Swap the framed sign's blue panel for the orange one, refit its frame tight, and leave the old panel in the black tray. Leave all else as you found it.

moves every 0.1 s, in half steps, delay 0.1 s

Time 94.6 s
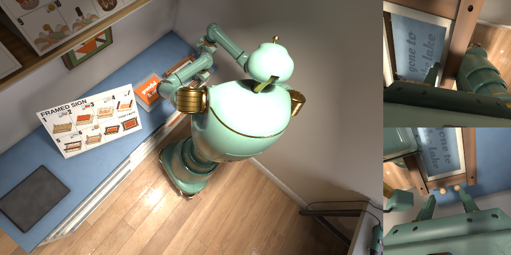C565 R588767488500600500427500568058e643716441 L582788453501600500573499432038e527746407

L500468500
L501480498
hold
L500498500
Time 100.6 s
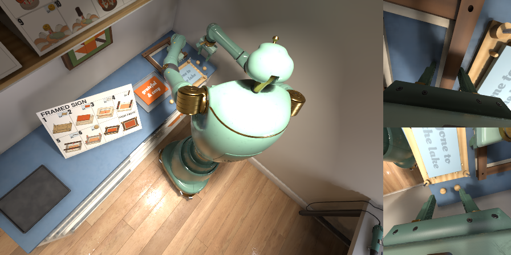C565 R588767488500600500427500568058e643717441 L545803493500600500573500432052e532731423

L501474498
L498460499
L500456500
L500460500
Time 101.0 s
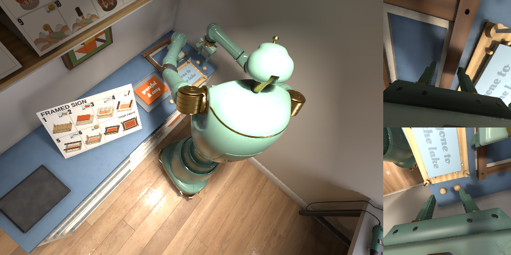C565 R588767488500600500427500568058e643717441 L545798493500600500573500432052e530731423

L501464498
L501458498
L500446500
L500438500
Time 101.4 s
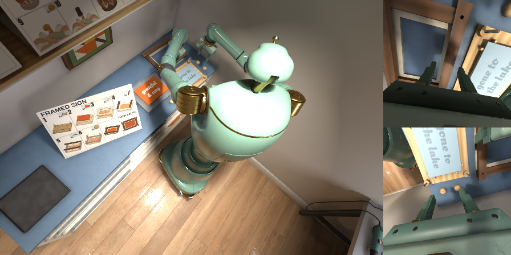C565 R588767488500600500427500568058e643717441 L545787493500600501573500432052e526730422

L500436500
L501444498
L501456498
L500472500
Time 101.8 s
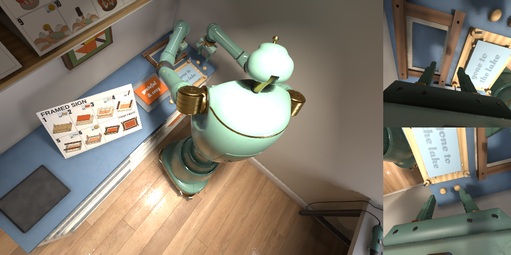C565 R588767488500600500427500568058e643717441 L545775493500600501573500432052e524727424

L498488499
hold
hold
hold
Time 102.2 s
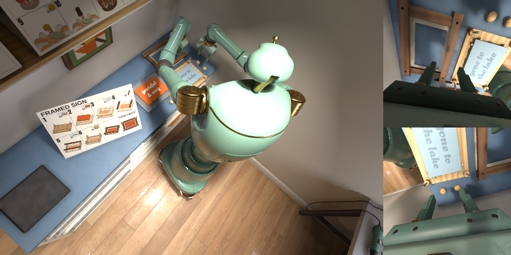C565 R588767488500600500427500568058e643717441 L545772493500600500573500432052e524727424

L503498499e493492503
Le479476505
Le471466507
Le470462509
